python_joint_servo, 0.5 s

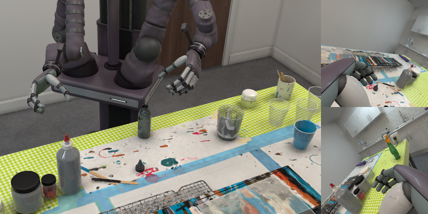R joints -77 34 -48 127 28 -35 67, 598 49 151, 58 74 -34, 79 -62 0, 74, tips 15 -3 139, 21 87 140, 4 86 141, -12 87 136, -27 89 121. L joints 22 -24 -14 122 52 37 -26, 430 384 217, 52 -64 -56, -81 -59 -7, 76, tips 15 4 140, 21 -87 141, 4 -87 140, -12 -88 136, -27 -91 121. Torso joints 425. Camera 1687 717 977, -80 -22 -55, -30 95 5
right.servo_j([-1.350, 0.590, -0.834, 2.224, 0.482, -0.608, 1.173])
right.gripper.move(0.074)
right.move_thumb(0.015, -0.003, 0.139)
right.move_index(0.021, 0.087, 0.140)
right.move_middle(0.004, 0.086, 0.141)
right.move_ring(-0.012, 0.087, 0.136)
right.move_little(-0.027, 0.089, 0.121)
left.servo_j([0.385, -0.416, -0.245, 2.122, 0.907, 0.652, -0.453])
left.gripper.move(0.076)
left.move_thumb(0.015, 0.004, 0.140)
left.move_index(0.021, -0.087, 0.141)
left.move_middle(0.004, -0.087, 0.140)
left.move_ring(-0.012, -0.088, 0.136)
left.move_little(-0.027, -0.091, 0.121)
torso.move(0.425)

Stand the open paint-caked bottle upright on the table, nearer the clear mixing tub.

finish()
